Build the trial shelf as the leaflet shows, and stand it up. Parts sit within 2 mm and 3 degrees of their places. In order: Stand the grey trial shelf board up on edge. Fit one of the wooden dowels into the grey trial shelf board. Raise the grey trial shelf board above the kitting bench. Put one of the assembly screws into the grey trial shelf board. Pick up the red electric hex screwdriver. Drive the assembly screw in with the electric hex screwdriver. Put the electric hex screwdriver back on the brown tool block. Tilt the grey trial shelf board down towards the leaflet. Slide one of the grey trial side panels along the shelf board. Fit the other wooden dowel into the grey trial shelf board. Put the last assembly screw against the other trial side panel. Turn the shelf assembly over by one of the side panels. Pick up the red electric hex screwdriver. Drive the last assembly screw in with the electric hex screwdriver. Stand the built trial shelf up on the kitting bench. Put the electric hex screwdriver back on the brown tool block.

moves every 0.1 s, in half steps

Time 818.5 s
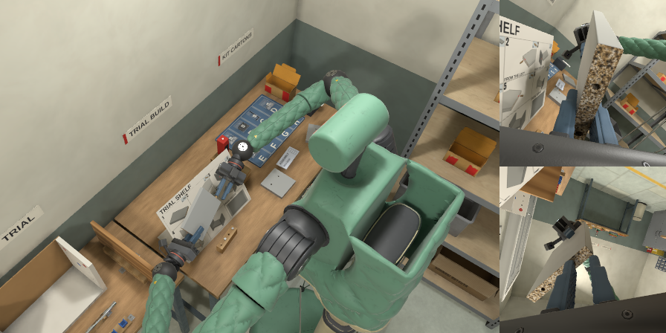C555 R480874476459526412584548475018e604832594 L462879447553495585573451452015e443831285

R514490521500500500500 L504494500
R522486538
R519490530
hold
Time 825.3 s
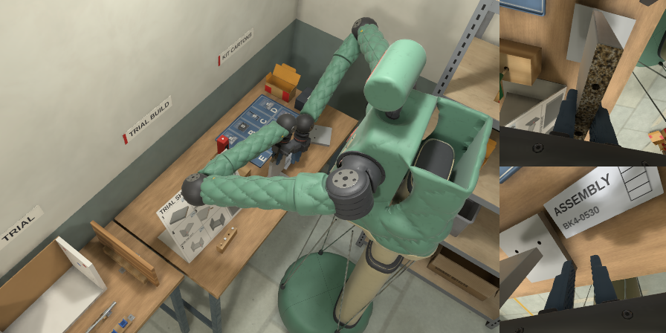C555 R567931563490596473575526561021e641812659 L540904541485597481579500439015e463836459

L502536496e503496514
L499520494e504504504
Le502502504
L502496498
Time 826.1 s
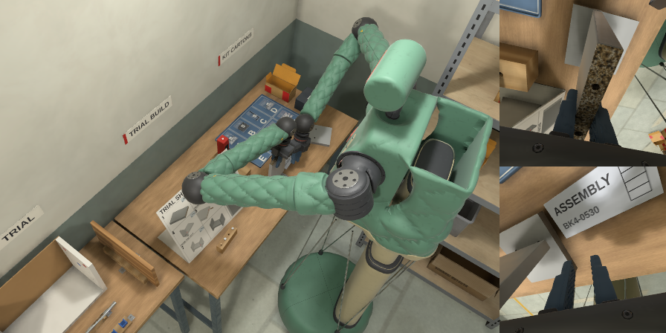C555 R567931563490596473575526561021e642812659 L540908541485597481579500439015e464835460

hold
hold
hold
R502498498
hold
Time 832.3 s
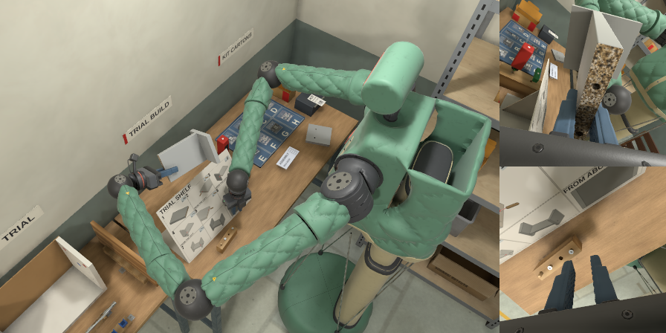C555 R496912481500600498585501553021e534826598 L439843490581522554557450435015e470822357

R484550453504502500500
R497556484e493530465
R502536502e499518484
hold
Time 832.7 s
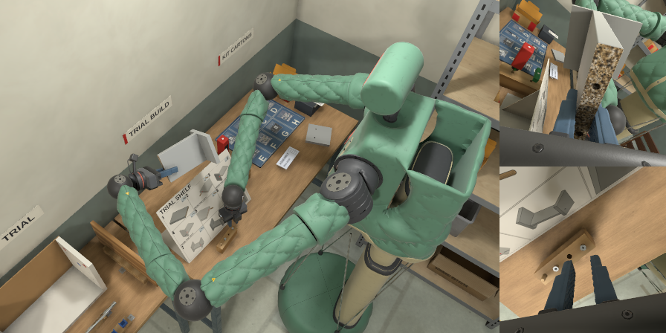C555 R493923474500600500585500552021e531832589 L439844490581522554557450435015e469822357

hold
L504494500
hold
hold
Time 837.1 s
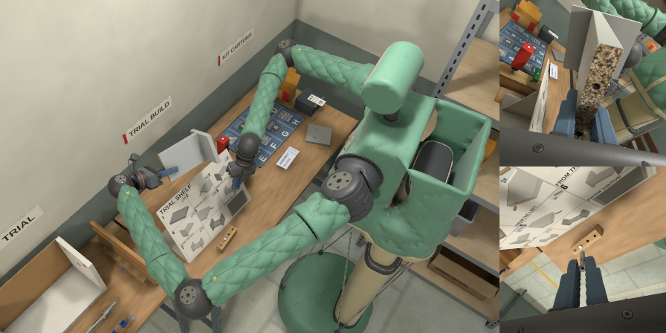C555 R495882496476593471584535541008e556817628 L439844490581522554557450435015e470822357

R508412568477504514500e589472574
R508412570477504514500e595476570
R510412569477502516500e601476567
R511412571477502516500e602476559
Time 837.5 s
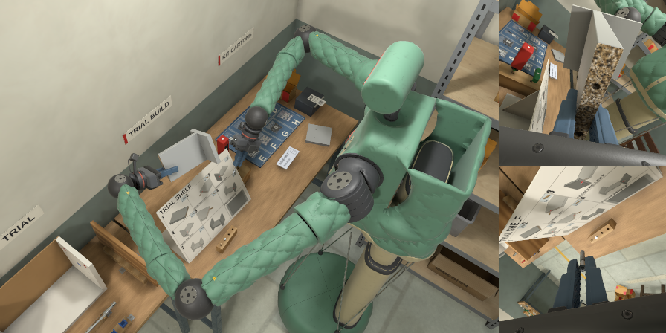C555 R497863511465583457580550532008e578810644 L440844490581522554557450435015e470822357

R508412570477504514500e601474555 L508496503504498498500
R507412572477504514500e603474549 L530502515511496489500
R506414570477502514500e600476541 L553510527518492482500
R505412574475502516500e599474533 L565514534522490478500
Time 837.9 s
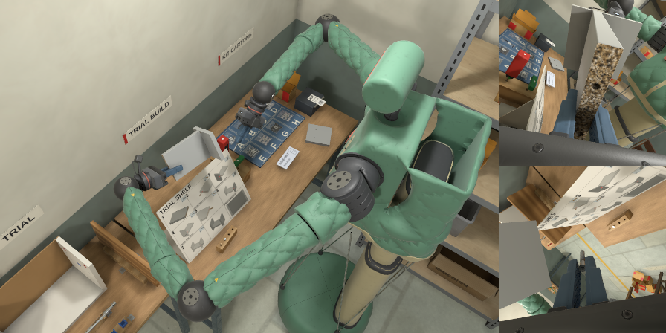C555 R498844526456571445575563520008e601804655 L445845493580514558556451434015e472825356

R505410576475502516500 L568514536522490478500
R503412572477502514500 L566514536522490480500
R494414569477502514500 L564514536522488480500
R477420556475502514500 L564516536522488478500
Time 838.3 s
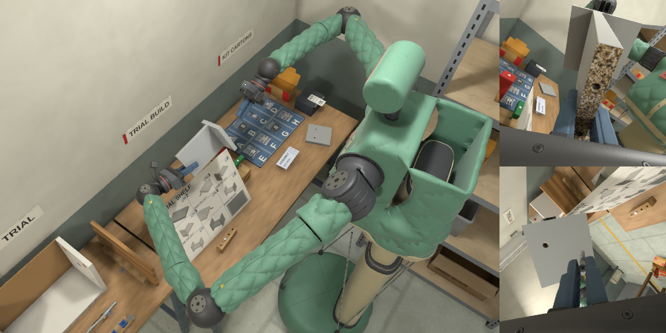C555 R498825542448555435568573507008e622800660 L459849501575492565555453431015e478836354

R461436536477502514500 L561514533520490480500
R456474498485502509500e469520493 L536506519513494487500
R459508466492502505500e441520487 L512500505
R473514466e451514490
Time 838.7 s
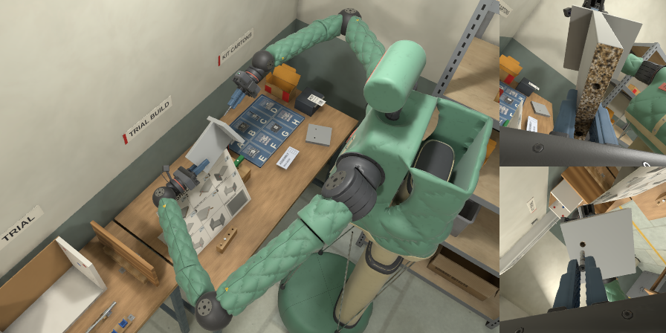C555 R489819544443543430562578497008e619802660 L467851506570479568554454430015e482844355

R493504485 L502496496502500500500
hold
hold
hold
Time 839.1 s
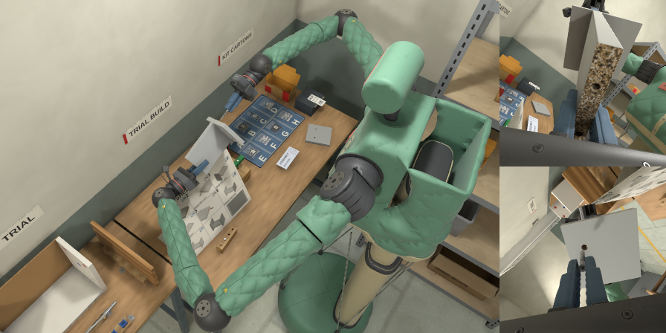C555 R487820542443543430562578497008e617802659 L467851505570479568554454429015e482844354

R504498500
hold
R502500500
hold
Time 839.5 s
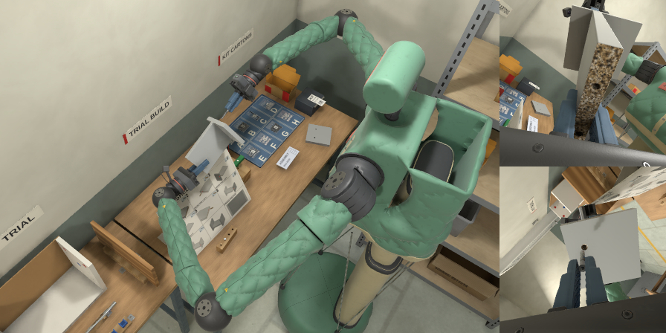C555 R487820542443543430562578497008e617802659 L467851505571479568554454429015e482844354

hold
hold
R503500494498500502500
R499506490
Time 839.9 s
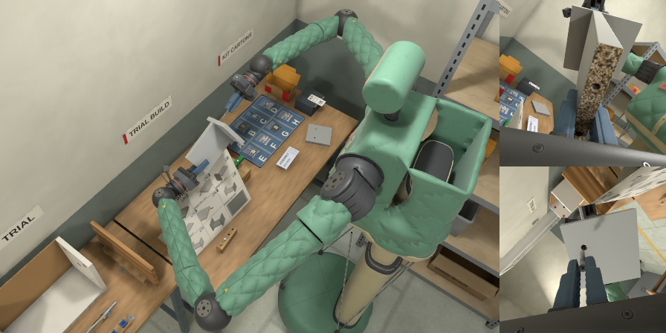C555 R487820541443542430562579497008e617803659 L467851505571479568554454429015e482844354

R497508488498500502500
R495506490498500502500
R495506490
R495504488
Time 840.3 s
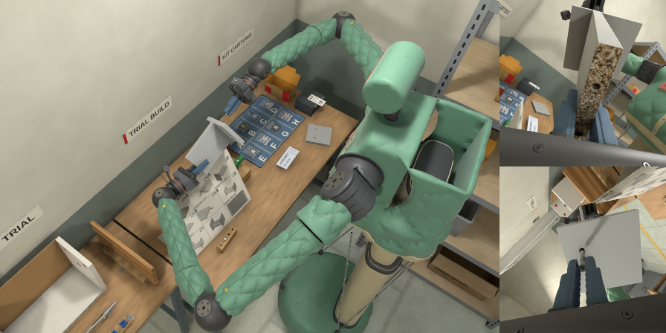C555 R486822539443541429561579496008e615805658 L467851505571479568554454429015e482844354

R493504487
R490506483
R493504485
R497502490
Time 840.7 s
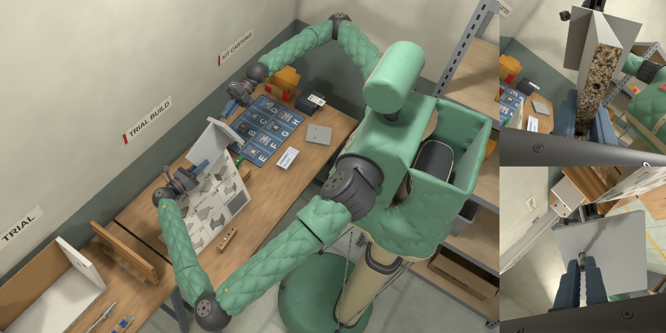C555 R483824536443541429561579496008e611806657 L467851505571479568554454429015e482844354

R499500494
R500500496
R502500496
hold
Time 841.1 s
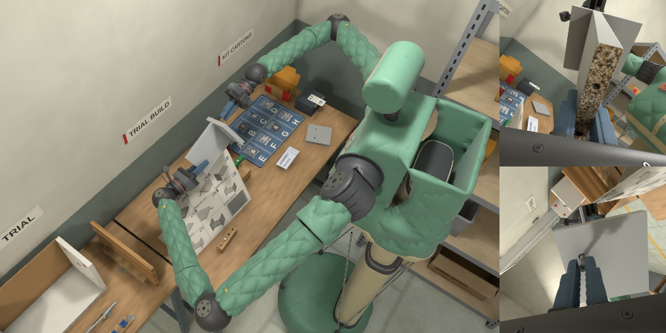C555 R482824535442541429561579496008e609806657 L466852505570479568554454430015e482844354

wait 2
L507494505
R502498498498502498500 L509494505500502502500
R502498498491508489500 L509494505
R502500496482512478500
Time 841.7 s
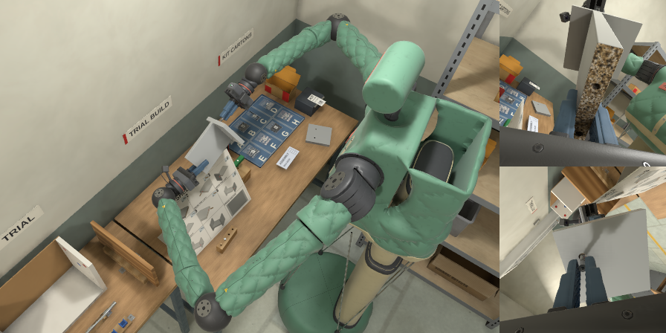C555 R482824535442541429563577492008e610806657 L466851505570479568554454430015e482844354

R502500496478516474500e490502497
R502500496475516472500
R502498496477516472500
R502500496477516472500
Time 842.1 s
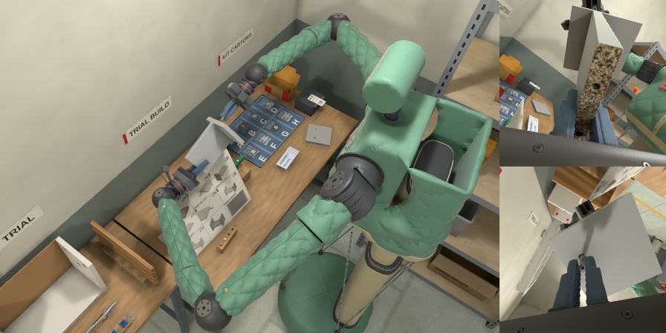C555 R482824535442541429576560473008e610806657 L466852505570479568554454430015e482844354

R502498496477516472500
R502498496475516472500
R502500496475518472500
R502500496478516474500e488502497
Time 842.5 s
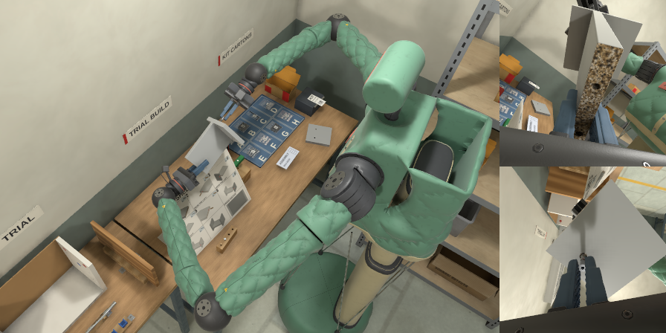C555 R482824535442540429581538455008e610807657 L466852505571479568554454430015e482844354

R504498496486510483500
hold
R502500496
R502500496
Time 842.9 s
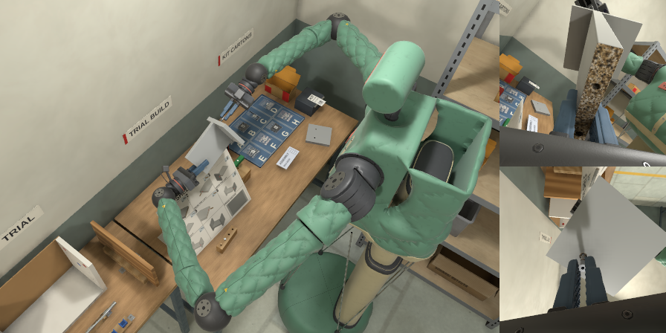C555 R482824535442540430581529450008e610806657 L467852505571479568554454429015e481844354

hold
R504498498 L506494503502500500500
R504498500500500498516 L504494502
hold
hold
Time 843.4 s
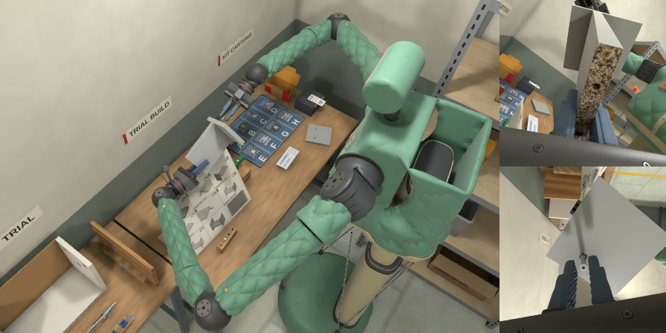C555 R482824535442541430582528450024e609806657 L467851505571480568554454429015e481844354

R504496500 L504496502504500498500
R508494503
R522484520
R536474539500498502500 L504494500
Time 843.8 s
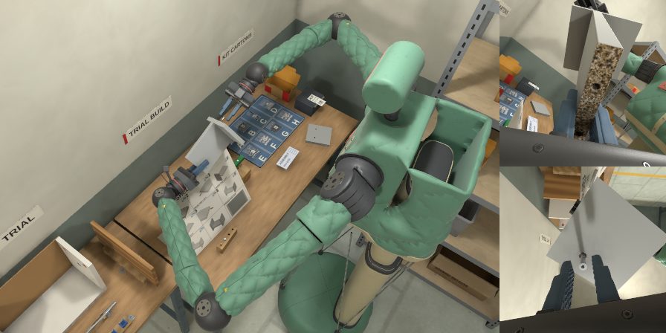C555 R484823537442541429582528450024e612805658 L467852505571479567554455429015e481844355

R545470550507494511500
R544470546518486524500
R529482528532476539500
R509492509543468554500
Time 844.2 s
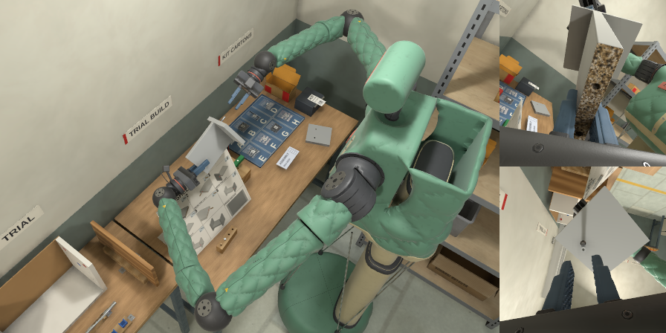C555 R492818546442540429579548463024e624804660 L467851505571479567554455429015e482844354

R498498500554462565500e489518495
R498498498561458575500
R502498498561458577500
R506498497561456577500
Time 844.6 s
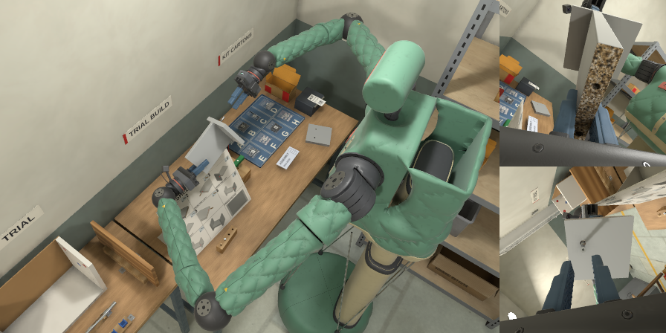C555 R491818546442541429545588514024e624808659 L467852505571479567554455429015e482844355

R506496497561456577500e489518495
R504496500563456579500
R504498500563456577500
R504498500563456579500
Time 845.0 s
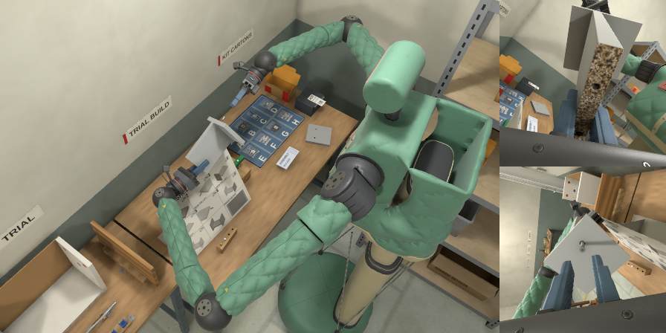C555 R491818546443541429481577560024e624811659 L467851505571479567554455429015e482844355

R502498500561456579500e493520495
R502498500561456577500
R504498498563456577500
R504498498563456579500
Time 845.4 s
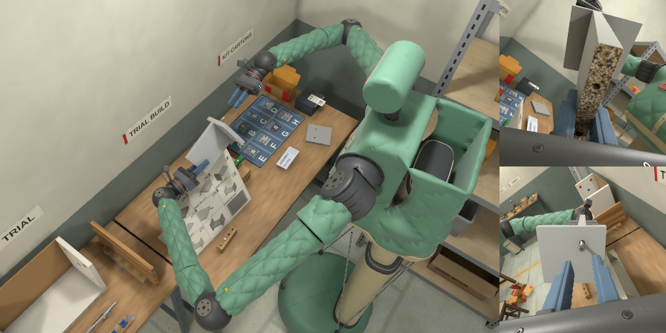C555 R491818546442541429429518568024e624814658 L467852505571479567554455429015e482844355

R504496500563456579500e491514495
R504496500563456577500
R504496500557460569500
R502498500548466560500
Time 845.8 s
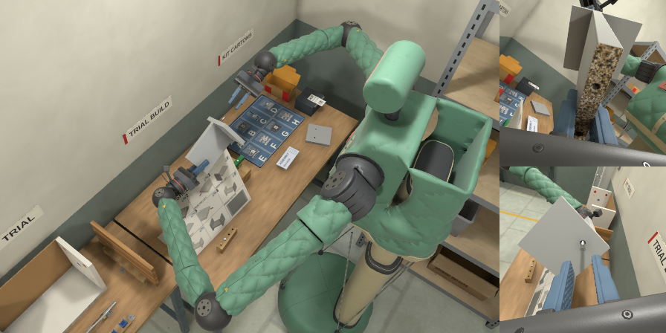C555 R491818546442541429421449535024e624816657 L467852505571479567554455429015e482844355

R502498502527480536500
R504500504511492511500
R512506521516494499500
R518516539528492495506
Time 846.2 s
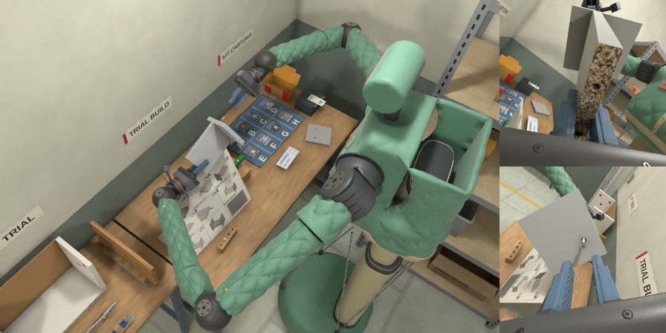C555 R492819548444544430427433517024e625816657 L467852505571479567554455429015e482844355

R512534541534490495500e495474507
R501550532536488495514
R492558525536488495500
R488560521535488493507
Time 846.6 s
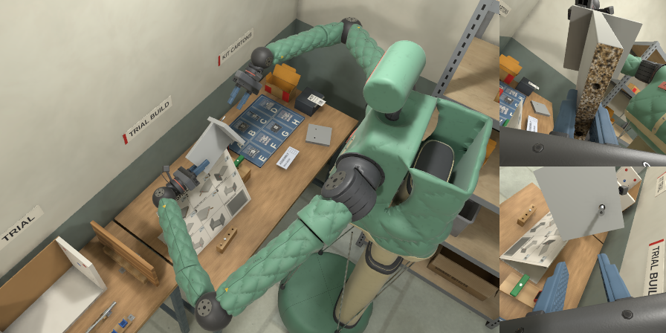C555 R492829555451563439425435493038e623812658 L467851505571479567554455429015e482844355

R488560517533486491500
R487556515532486493507
R487558513532484493500
R487558515533484491507e439494488 L504494500
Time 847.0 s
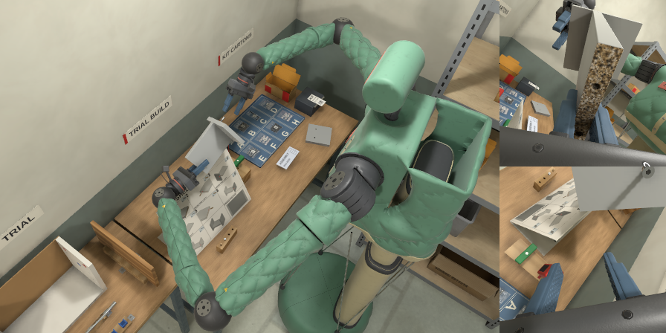C555 R489843559461579452423444470052e614812657 L467852505571479567554455429015e482844355

R489556513533484489500e439494488
R489556513531482489508e436494484
R489556511529482489500
R489558511529482487505
